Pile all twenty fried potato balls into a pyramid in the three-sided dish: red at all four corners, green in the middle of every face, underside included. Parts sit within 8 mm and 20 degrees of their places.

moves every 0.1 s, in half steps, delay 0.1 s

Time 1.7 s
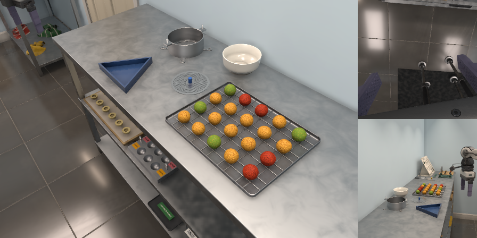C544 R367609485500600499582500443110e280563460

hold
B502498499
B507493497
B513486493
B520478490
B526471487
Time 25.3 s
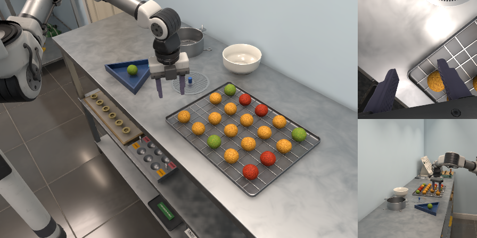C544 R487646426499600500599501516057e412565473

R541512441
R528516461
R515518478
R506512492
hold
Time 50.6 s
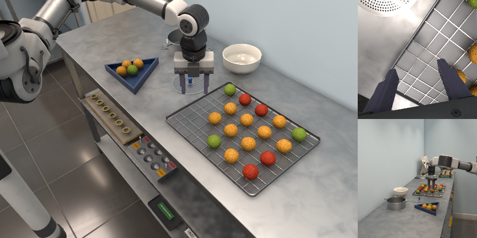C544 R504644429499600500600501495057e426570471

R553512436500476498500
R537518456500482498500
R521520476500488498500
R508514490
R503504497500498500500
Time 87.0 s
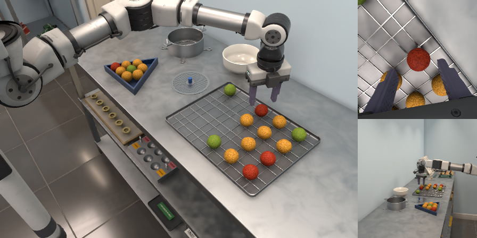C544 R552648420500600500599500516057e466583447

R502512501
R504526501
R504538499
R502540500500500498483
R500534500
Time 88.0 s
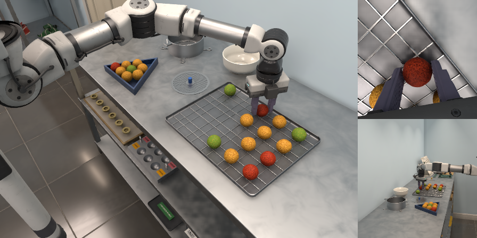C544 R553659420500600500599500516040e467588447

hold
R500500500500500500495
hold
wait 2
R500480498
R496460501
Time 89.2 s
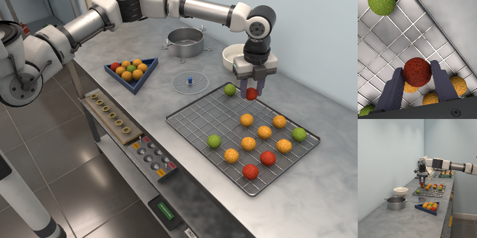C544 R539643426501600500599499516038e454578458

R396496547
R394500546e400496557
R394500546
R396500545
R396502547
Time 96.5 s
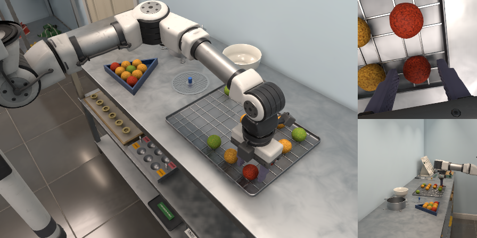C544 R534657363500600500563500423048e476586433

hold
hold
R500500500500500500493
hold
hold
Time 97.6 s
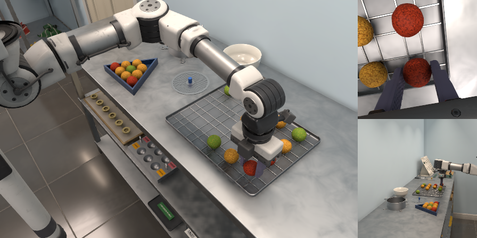C544 R532651365500600500563500423038e475583435

R461444569
R449468586
R445488597
R443496598
R443500598e421506572
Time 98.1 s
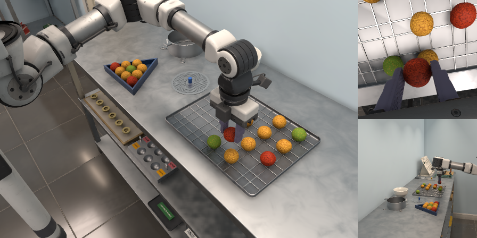C544 R520643388501600500563500423038e458577454

R444500600e412506570
R444500600
R444500600
R443500598
R443500598
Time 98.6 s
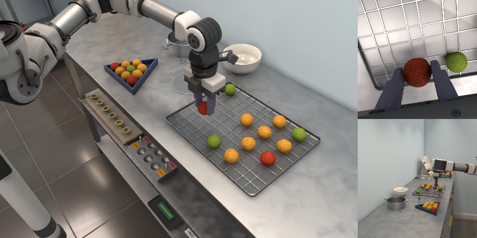C544 R505643414501600500563500423038e433578470

R443500598
R444500600
R444500600
R443500598
R443500598500500502500
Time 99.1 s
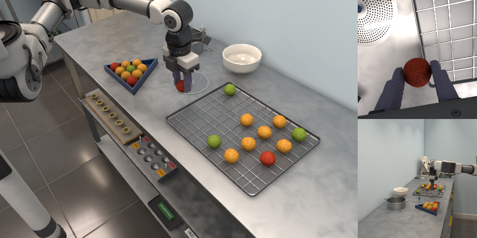C544 R490643441501600500563499423038e406578477

R443500598
R441500598
R442500600
R444500600
R443500598
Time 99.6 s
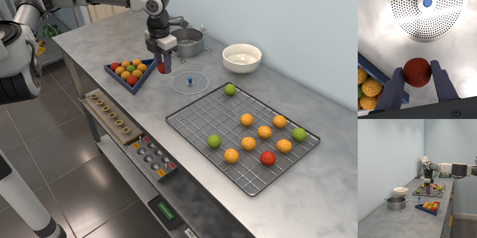C544 R475643467500600500563499423038e384580476

R443500598
R445502595
R449508586
R458514574
R471520550
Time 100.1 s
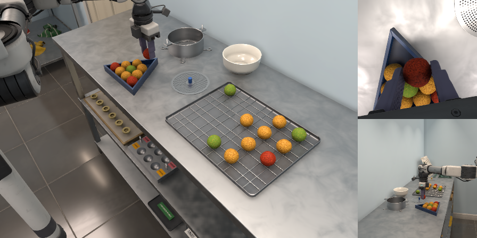C544 R462644489501600500563499423038e373581474

R484520528
R493512512
hold
hold
hold
hold
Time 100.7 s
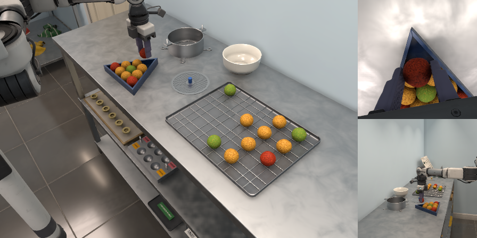C544 R459647495500600500563500423038e370583474

hold
R502500500
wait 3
R500512498
R499526496
R500534498
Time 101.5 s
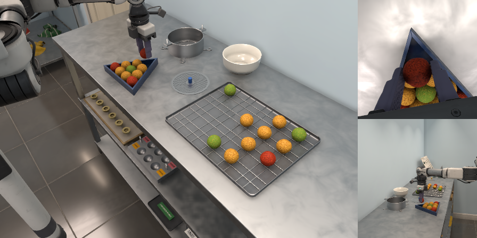C544 R459648494500600500563500423038e371584474

R500532500
R500528500
R500522500500500500510
R500512500500500500509
hold
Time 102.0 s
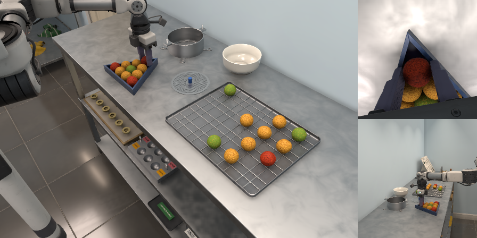C544 R459656494500600500563500423038e371587474

hold
hold
hold
hold
hold
R500484500
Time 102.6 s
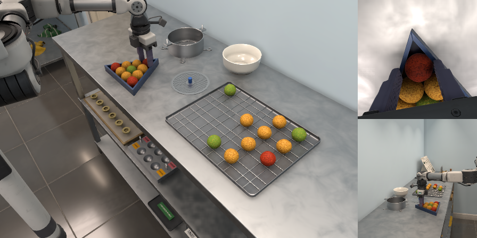C544 R459656494501600500563499423047e371588474

R503464497
R522448478e515478503
R543446455e530478507
R563462436
R574484423500500500510
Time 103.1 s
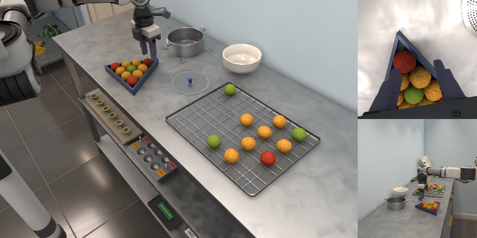C544 R467645486500600500563500423047e377582475

R579496419
R581500419
R581500417
R579500417
R579500417
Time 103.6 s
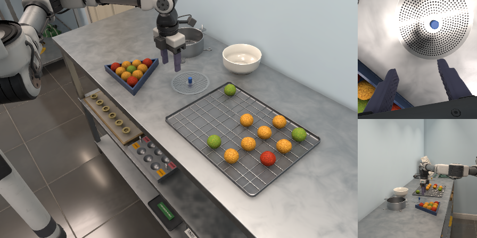C544 R486644466500600500563500423057e394581478

R579502417
R579502419
R579500419
R579500417
R579500417
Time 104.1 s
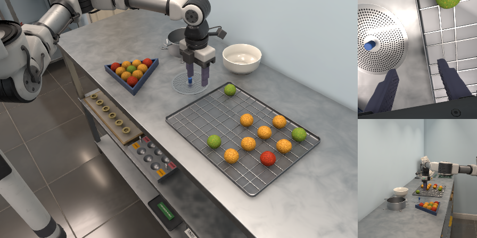C544 R509645442500600500564500423057e425581474

R579500417
R577502418
R577502418
R578504420
R569508428
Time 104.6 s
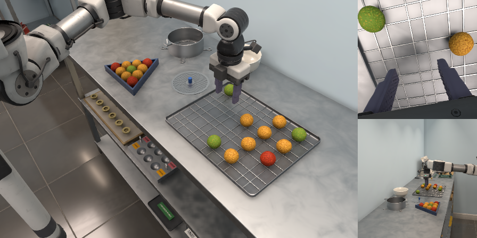C544 R530645420499600500564501423057e450582461

R558514441
R540518460
R524520478
R510514491
hold
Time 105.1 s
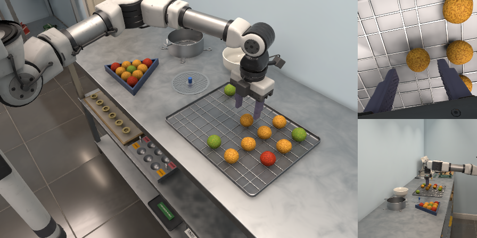C544 R539649410500600500563500423057e460584453

hold
hold
hold
R500512500
R502524500
R502536500
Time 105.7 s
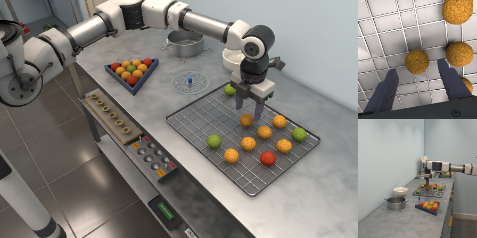C544 R540652410500600500563500423057e460586453

R500538502500500500483
R500534502
R500524500
hold
R500502500
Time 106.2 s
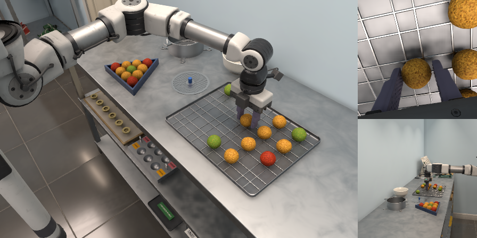C544 R540659410500600500563500423040e461589453

R500500500
R500500500500500500493
hold
hold
hold
hold
R500500500500500500507
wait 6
R500482500
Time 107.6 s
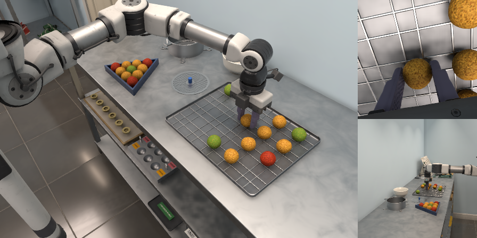C544 R540659410500600500563500423038e461589453

R497462503
R484440512
R467432524
R444440540
R426458553
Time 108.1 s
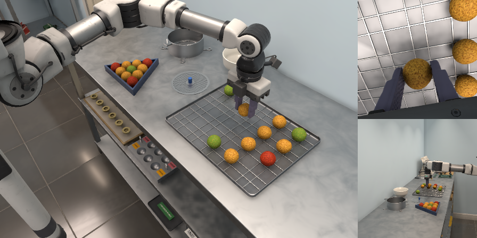C544 R535646414500600500563500423038e453581459

R416476561
R414488564e410498552
R412494564
R412494564
R412494564
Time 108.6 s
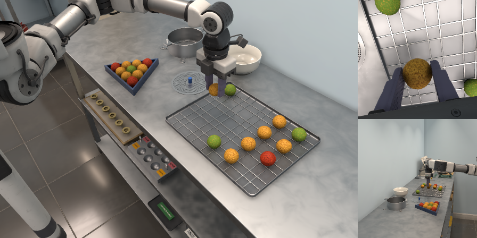C544 R515641428501600500563500423038e434580470

R412494564
R412494564
R412492564
R412492564
R412494564
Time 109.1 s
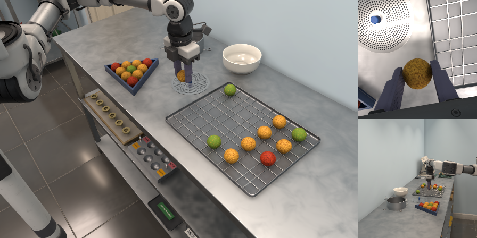C544 R489639447501600500563500423038e400578477

R412494564
R412494564
R412494562
R412492562
R412492564
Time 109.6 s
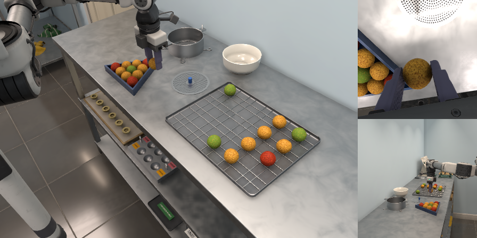C544 R468638463501600500563500423038e378579475

R412494564
R412496564
R414496564500500502500
R425502555
R437508546
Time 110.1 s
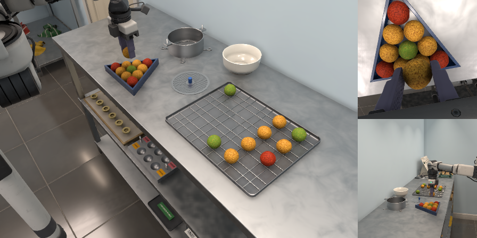C544 R443636481500600500563500423038e352580465

R458516531
R476518518
R490512509
hold
hold
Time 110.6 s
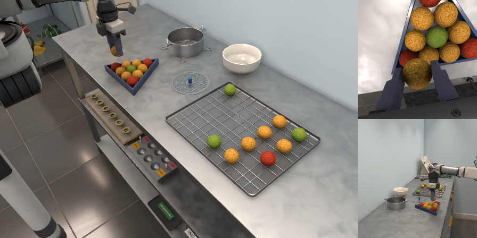C544 R435640487500600500563500423038e347582462

hold
R503516497
R503532495500502500500
R501540496
R500540500500502500500
R500532500500502500500
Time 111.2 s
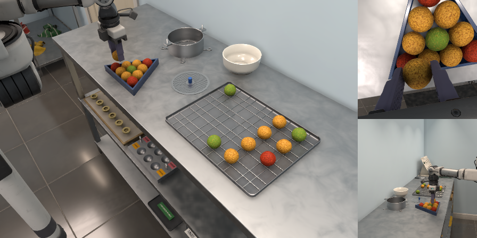C544 R435646487500600500563500422038e348586463

R500524500500502500510
R500514498500502500509
R500504500
hold
hold
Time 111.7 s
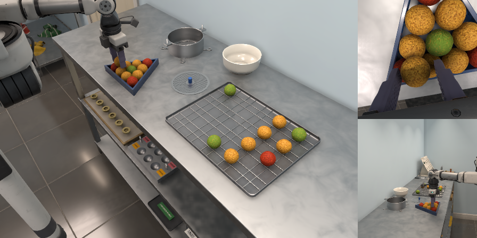C544 R435650487500600500561500421048e348588463

hold
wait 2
R500480500
R506460499
R530450487e526482514
R558452476
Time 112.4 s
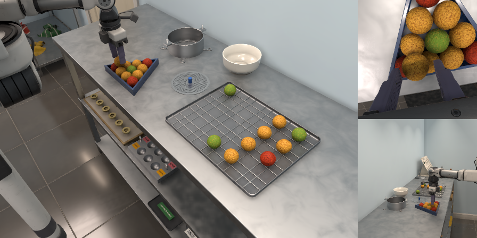C544 R437643486500600500561500421047e349585464

R584470465
R599488460500500500510
R607502456
R607506456
R607508456
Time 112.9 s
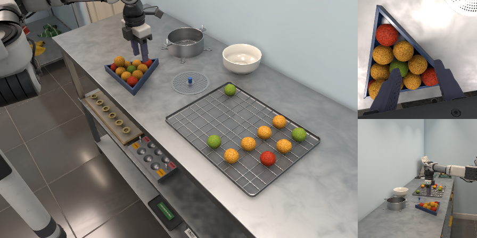C544 R463640475500600500561500421057e373582474

R605508456
R605508456
R605506456
R605506456
R605506456
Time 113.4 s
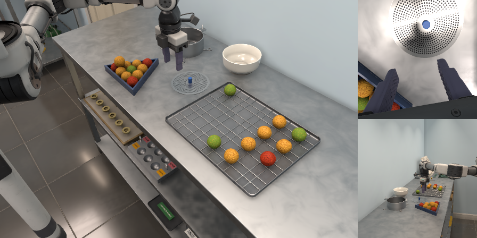C544 R488642465499600500561500421057e396582478

R607508456
R607508456
R605508456
R601510457
R592514462
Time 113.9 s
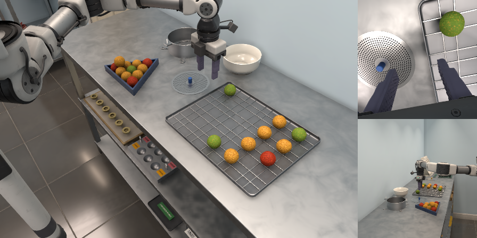C544 R519644452499600500561500421057e431583472

R579518469
R553522481
R528524489
R512514497
R504504499
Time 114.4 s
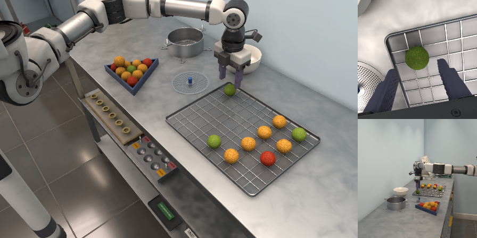C544 R532649447499600500561500421057e444586466

hold
hold
R502512501
R503524503
R503536503
R500540502500500500483
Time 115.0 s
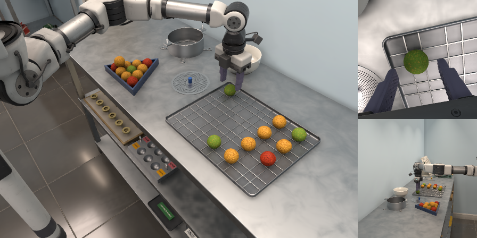C544 R532653447500600500561500421057e444589466

R500534500
R500522500
R500512500
hold
hold
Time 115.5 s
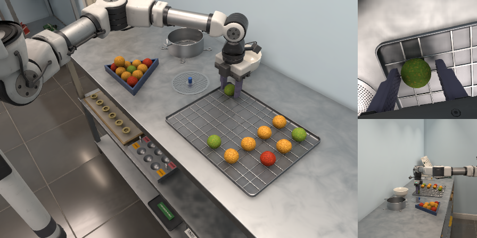C544 R532659447500600500561500421044e444591466

R500498500500500500496
R500498500500500500493
hold
hold
hold
R500500500500500500507
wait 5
R500482500
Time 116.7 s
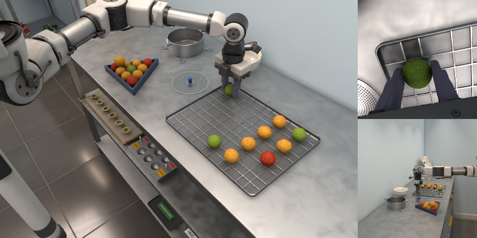C544 R532659447500600500561500421038e444591466

R497462503
R481440509
R463430517
R437438529
R417456538
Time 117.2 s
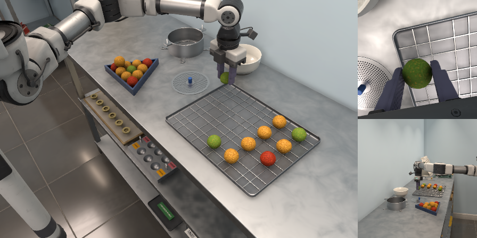C544 R525645451500600500561500421038e436584470

R406474545
R404484546e398494530
R402490546e397498525
R400492546e397498518
R402490546e398498512
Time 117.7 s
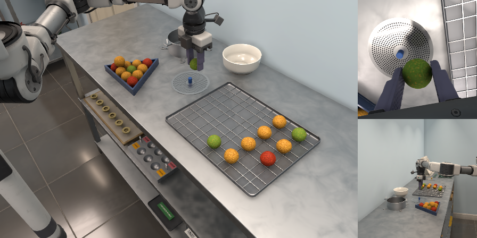C544 R499640463500600500561500421038e409581477

R402490546
R400492546
R400490546
R402490546
R402490546
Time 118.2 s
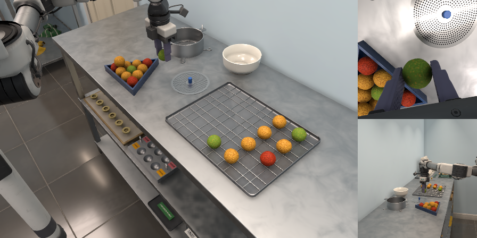C544 R472637475500600500561500421038e382580476

R402492546
R404494546
R413500541
R428506534
R452514522
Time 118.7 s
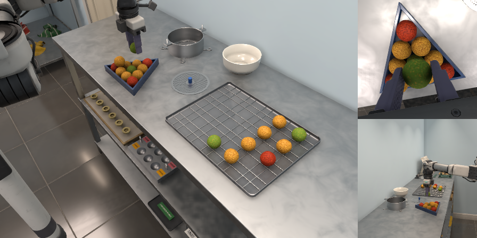C544 R449637486501600500561500421038e360581469

R472518513
R487512507
R497504503
hold
hold
R500516500
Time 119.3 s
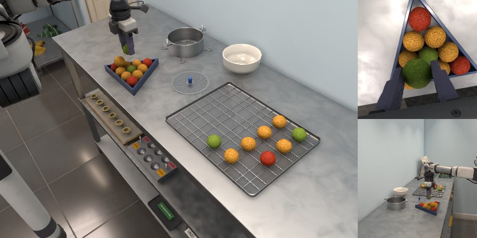C544 R445639488500600500561500421038e357583468

R498532499
R498542499
R498542500
R500534500
R500524500500500500510
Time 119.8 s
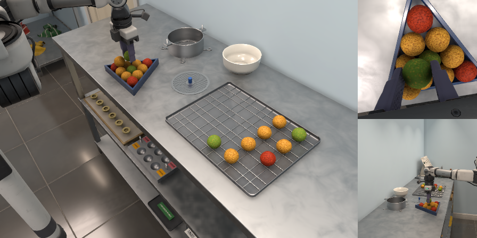C544 R445648488500600500561500421038e356587468

R500512500500500500509
R500504500
hold
hold
hold
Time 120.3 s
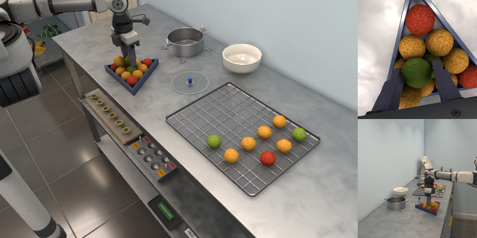C544 R445650488500600500561500421047e356588468

hold
hold
R500482500
R501464498500498500500
R515452478500492500500
R532450455500486500500
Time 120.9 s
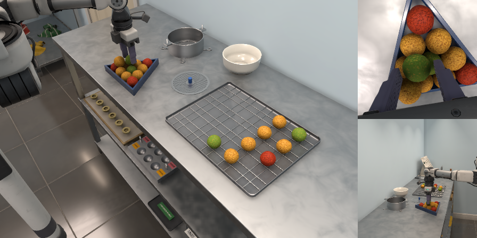C544 R445645488500600500563500422047e357585468

R548464435500480500500
R557484421500476500510
R562498413500474500500
R564504413500474500500
R564506413498474499500
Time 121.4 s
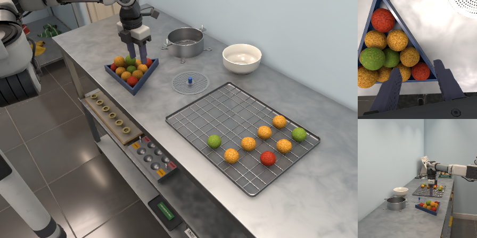C544 R457639470500600501575501434047e367580472

R564506413498474499500
R562506413500474498500
R564506413500474500500
R564506413500474500500e597500510
R563506411500472498500
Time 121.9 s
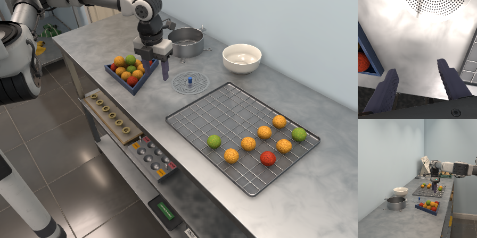C544 R474641447500600500589501454057e389577477

R563506411500472498500
R564506413498474499500
R562506413498474499500
R562506413500474498500
R563504411500474500500
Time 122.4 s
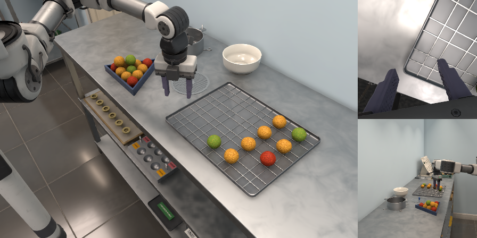C544 R492643421500600500598500480057e422576474

R564504413500474500500
R562508413500474498500
R560510416500474498500
R554514425500476498500
R545518438500480498500
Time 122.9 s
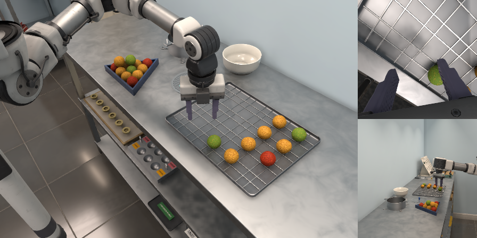C544 R507644400500600500600500502057e444576464

R529520458500486498500
R515520478500492498500
R506514492
hold
hold
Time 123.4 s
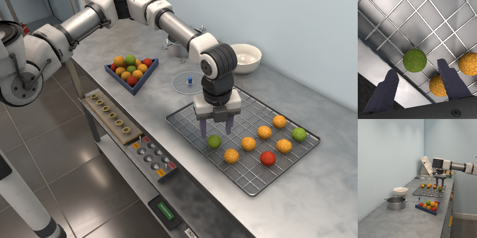C544 R514649390500600500599500514057e454578458

hold
R498510500
R494524501
R494536501
R498540500500500500483
